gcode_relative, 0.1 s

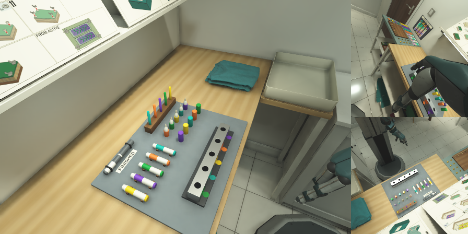R 281 171 1023, 0 0 -100, 83 56 0, 72, tips 15 -12 123, 16 105 124, 6 43 74. Camera 434 451 1383, 38 -62 -68, -87 -49 -4

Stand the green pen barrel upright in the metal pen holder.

G91 G1 X22.3 Y1.6 Z6.4 A0.2 B0.5 C-2.1 S71.5
